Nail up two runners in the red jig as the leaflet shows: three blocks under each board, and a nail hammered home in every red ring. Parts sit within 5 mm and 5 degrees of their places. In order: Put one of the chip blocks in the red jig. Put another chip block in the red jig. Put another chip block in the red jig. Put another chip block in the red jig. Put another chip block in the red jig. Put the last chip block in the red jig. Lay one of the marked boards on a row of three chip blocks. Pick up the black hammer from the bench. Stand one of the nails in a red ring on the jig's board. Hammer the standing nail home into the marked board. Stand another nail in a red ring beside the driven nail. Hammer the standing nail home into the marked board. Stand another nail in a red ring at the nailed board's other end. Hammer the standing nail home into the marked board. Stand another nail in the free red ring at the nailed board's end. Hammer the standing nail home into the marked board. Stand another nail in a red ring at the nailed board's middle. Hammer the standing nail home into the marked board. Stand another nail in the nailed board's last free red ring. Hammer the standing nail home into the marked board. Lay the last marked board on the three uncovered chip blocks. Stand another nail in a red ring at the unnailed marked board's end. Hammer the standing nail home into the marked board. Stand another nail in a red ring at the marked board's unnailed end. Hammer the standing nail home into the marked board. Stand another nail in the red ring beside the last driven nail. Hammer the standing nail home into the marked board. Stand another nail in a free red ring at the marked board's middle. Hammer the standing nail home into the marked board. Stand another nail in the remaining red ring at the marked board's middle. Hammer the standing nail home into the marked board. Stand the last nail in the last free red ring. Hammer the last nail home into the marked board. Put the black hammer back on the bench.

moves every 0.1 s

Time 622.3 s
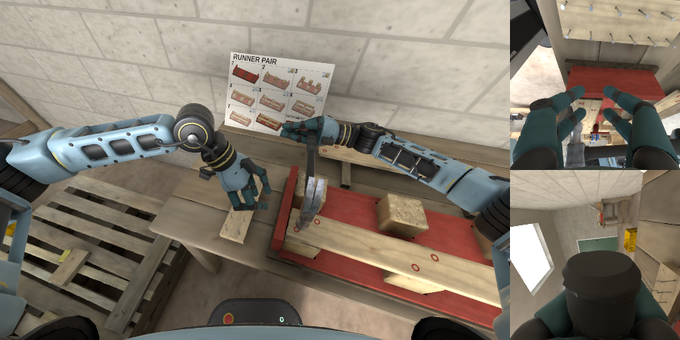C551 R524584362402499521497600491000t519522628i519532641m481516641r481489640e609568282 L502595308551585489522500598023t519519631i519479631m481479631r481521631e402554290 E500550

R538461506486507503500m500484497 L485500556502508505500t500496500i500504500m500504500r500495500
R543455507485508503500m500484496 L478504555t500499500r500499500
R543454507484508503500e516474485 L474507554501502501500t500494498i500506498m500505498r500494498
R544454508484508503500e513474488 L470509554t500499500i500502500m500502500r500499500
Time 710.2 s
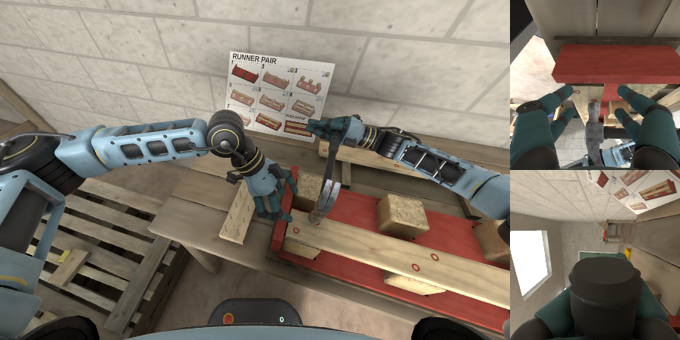C551 R545579368407494536494600501000t519525626i519536641m481519641r481487640e613565276 L517596305555582484529500596059t519538631i519462631m481462631r481538631e412555296 E500550

R500482494497500501500i500449490r500501500e503494498
R494579507522502489500i500458494m500490498e476537520
R493598513527502488500i500455492m500494499e470546524
R497550506511502494500i500452491m500498499e486523510
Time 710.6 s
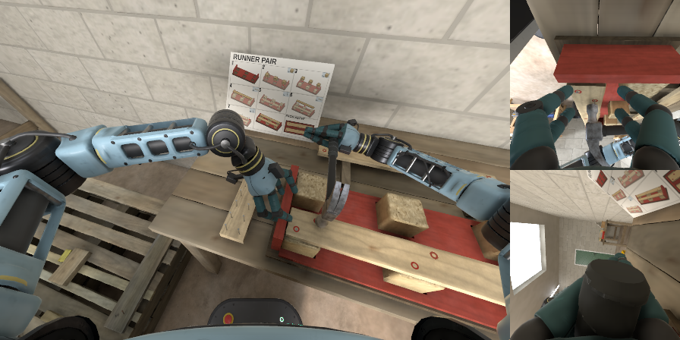C551 R544594370407494536499599516000t519525626i519536641m481510640r481487640e610569279 L517597306555582484529500596059t519538631i519462631m481462631r481538631e412556296 E500550

R503486494485501501500i500449490e510487493
R507457486471500503500i500446488m500501500r500501500e521469485
R506460487476500503500i500445488r500502500e516473489
R503480494487500502500i500442485r500501500e506486497
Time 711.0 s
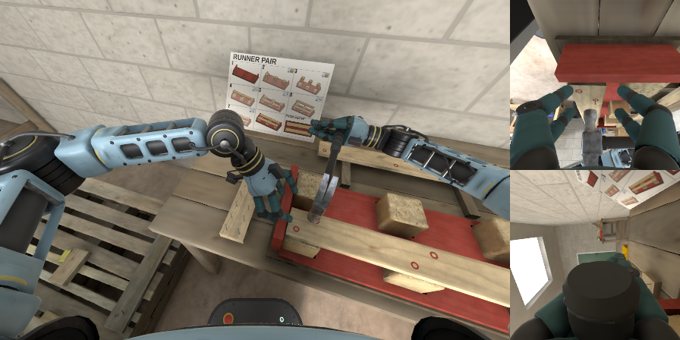C551 R547584367407500537497600492000t519524626i519535641m481516640r481488640e615563276 L517596305555582484529500596059t519538631i519462631m481462631r481538631e412556297 E500550

Ri500440483m500497500
Ri500440482
Ri500440482m500494499
R499483496494500502500i500439481
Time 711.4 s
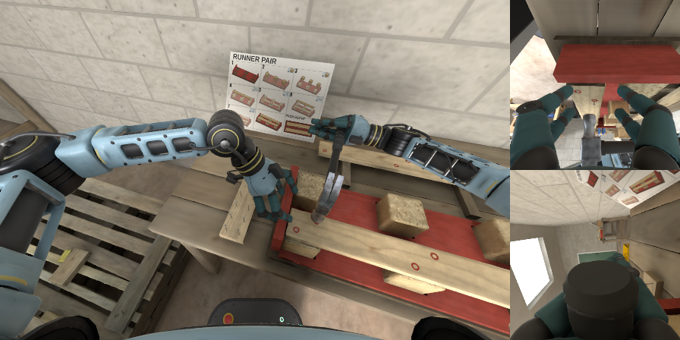C551 R547584367407500536497600492000t519523627i519533641m481520641r481488640e615562275 L517596305555582484529500596059t519538631i519462631m481462631r481538631e412556296 E500550

R502440492489500510500t500531465i500441482m500490499
R503429491492500512500i500440481m500489498
R499504500513500502500m500487498e493513508
R493588510532502489500m500486498e472546526
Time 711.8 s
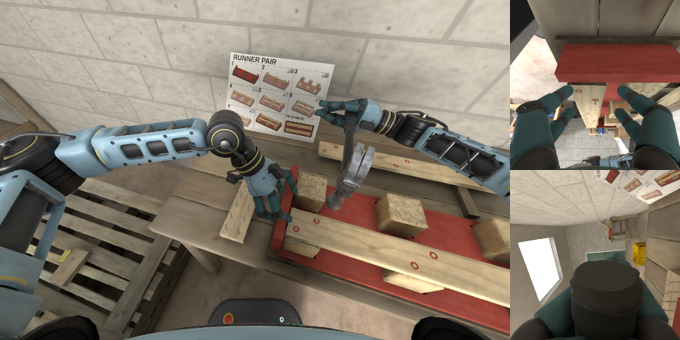C551 R548574367407492536491600499000t519523627i519533641m481511640r481488640e618559273 L517596306555582484529499596059t519538631i519462631m481462631r481538631e413556297 E500550

R492603512531503487500m500489498e469548528
R495550506514502494500m500490498e484524513
R500468494489500504500m500496499e511483493
R503415485474498510500m500504501r500501500e525461480
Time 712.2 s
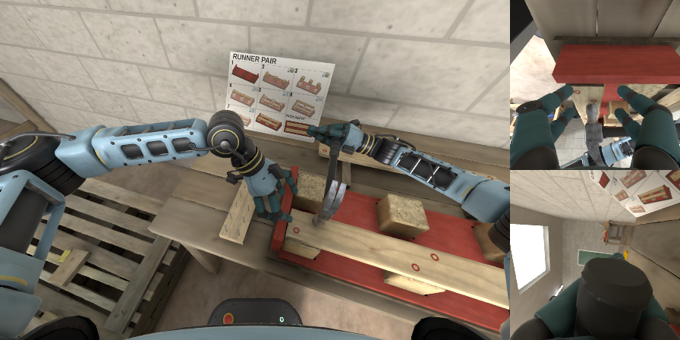C551 R546586368407491536494599510000t519523627i519533641m481505639r481487640e612568277 L517597305555582484529500596059t519538631i519462631m481462631r481538631e412556296 E500550

R505397483469498512500m500505501r500502500e525455479
R503426488476498509500i500445484m500501500r500501500e514471487
R498519501503500497500i500448486m500499500e494509508
R493602513529503487500i500445484m500498499e472547527
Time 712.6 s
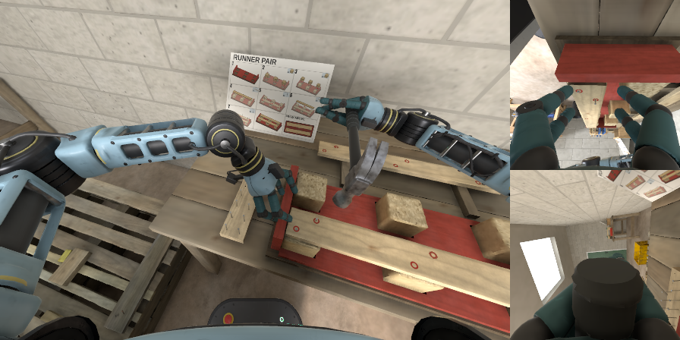C551 R548572366407491536490599497000t519523627i519533641m481514640r481488640e618559273 L517596306555582484529500596059t519538631i519462631m481462631r481538631e413556297 E500550

R492612513531503486500i500443483m500497499e469550527
R495559505517503493500i500440481m500497499e483527513
R499475494492501502500m500497499e509488494
R503417486476499509500m500499500r500501500e524462482
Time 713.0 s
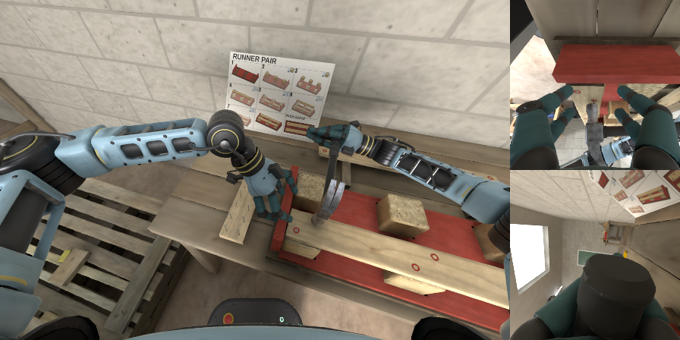C551 R546587367407491536495599510000t519523627i519533641m481510639r481487640e612569277 L517596305555582484529500596059t519538631i519462631m481462631r481538631e412555296 E500550

R504397483470498512500i500441481e525455479
R504419487475498510500i500440481m500501501r500501500e516467484
R498509500500500499500i500459492e497503504
R494598512528502487500i500456491m500496499e473544527
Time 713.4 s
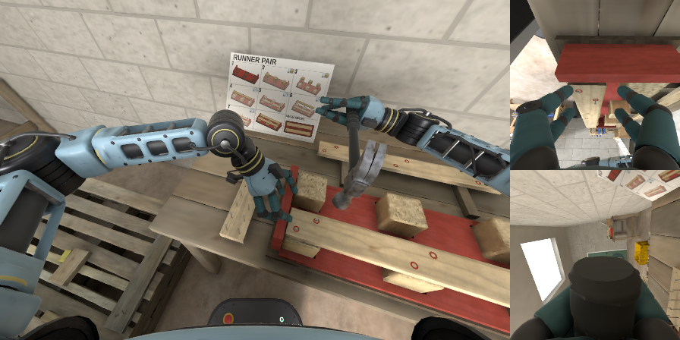C551 R547571366407491536489599496000t519524627i519534641m481515641r481488640e618558272 L517596306555582484529500596059t519538631i519462631m481462631r481538631e413556297 E500550

R492614513532503485500i500454490m500494499e468551530
R495566506519502492500i500449488m500495499e480530516
R499481495494501502500i500448488m500495499e507491495
R503421487477499509500i500444485m500498500r500501500e523465483
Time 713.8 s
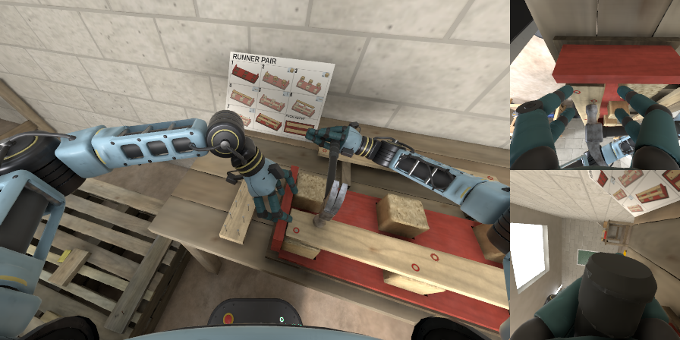C551 R546589367407491536495599511000t519524626i519534641m481510639r481487640e611569277 L517597305555582484529500596059t519538631i519462631m481462631r481538631e412556296 E500550

R504396484470498512500i500443485e525457479
R503413486473498511500i500440482m500499500r500501500e517465484
R498498498497500500500i500462494e499500503
R494591511527503488500i500459493m500493499e476540524
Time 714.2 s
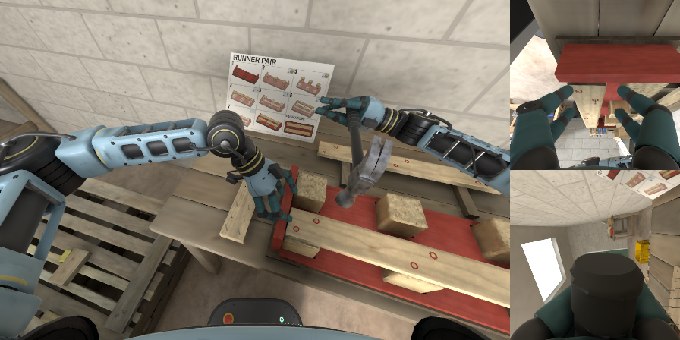C551 R547570365407491536488599494000t519524626i519535641m481514640r481488640e619558272 L517596306555582484529500596059t519538631i519462631m481462631r481538631e413556297 E500550

R493615514533504485500t500531466i500457492m500493498e469551529
Ri500452491m500494498e477534518
R498488496496501500500i500449489m500497499
R502424487478498508500i500447489m500501500r500501500
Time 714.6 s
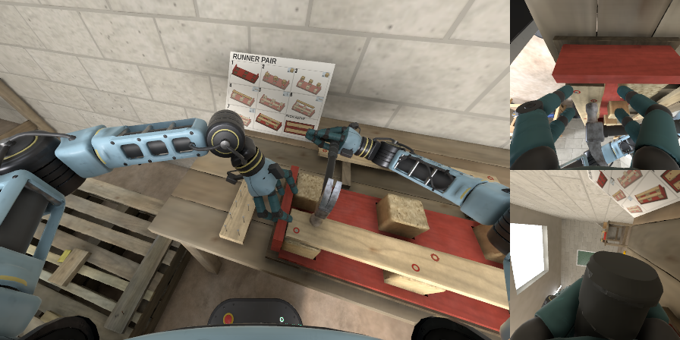C551 R546590367407492536496599512000t519525626i519535641m481508639r481487640e612569276 L517597305555582484529500596059t519538631i519462631m481462631r481538631e412555296 E500550

R504397483471497512500i500444486e525456479
R504408485472498512500t500530466i500442484m500501501r500501500e518463483
R499488497494500502500i500441483m500497500e501494502
R494585511524502489500i500440482e477536524
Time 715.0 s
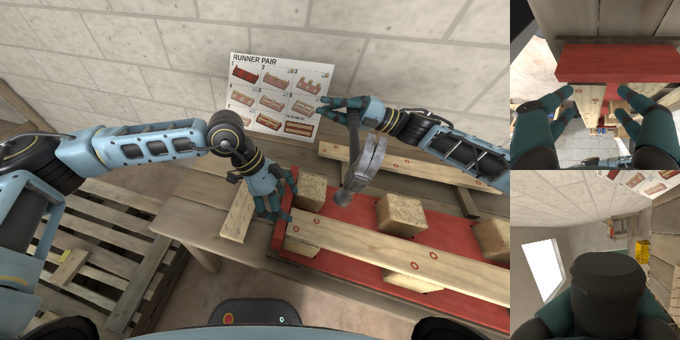C551 R547569365407491536488599493000t519524627i519533641m481515641r481487640e619558272 L517596306555582484529500596059t519538631i519462631m481462631r481538631e413556297 E500550

R492616514534503485500m500494499e468552531
R494581509m500496499e476538519
R499513503496502497500i500440481e496502506
R504466502473500500500i500440482m500498499r500501500e509474500
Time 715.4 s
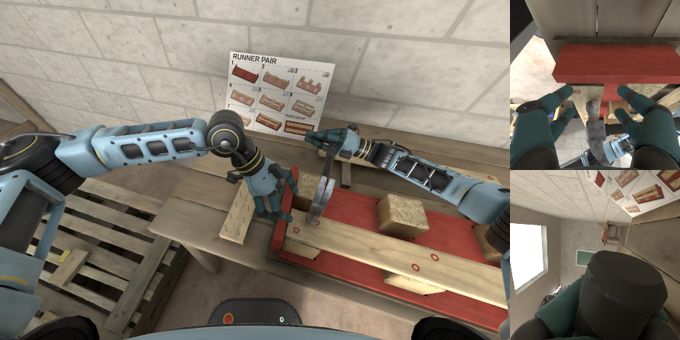C551 R546593368407494537497599511000t519524627i519533641m481511640r481486640e611570277 L517597305555582484529500596059t519538631i519462631m481462631r481538631e412556296 E500550

R506456503471499501500i500440481m500499500e510470498
R505470503481500501500i500441482r500502500e505481502
Ri500440481m500492499e501492502
Ri500441482m500494499r500501500
